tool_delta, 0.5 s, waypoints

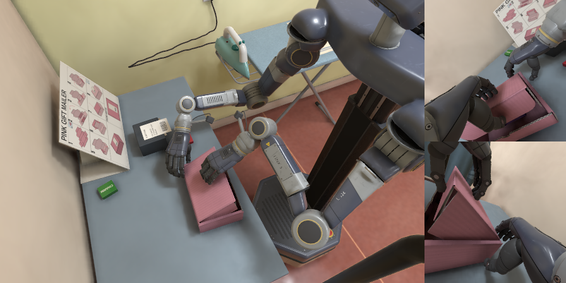R -132 898 517, 4 91 -42, -26 -39 -88, 56, tips 15 12 124, 21 83 125, 4 82 125, -13 82 122, -28 85 109. L -15 825 464, -16 99 -6, 93 17 33, 53, tips 15 -13 124, 21 -81 125, 4 -82 125, -13 -82 122, -28 -84 109. Base. Camera 954, -3 81 58, 100 3 0

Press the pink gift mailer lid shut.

R501499501500500499498t500500501i501495500m500500500r500500500l500500500 L500514521518502500486t503494500i500500500m500501500r500500500l500500500 B500500500
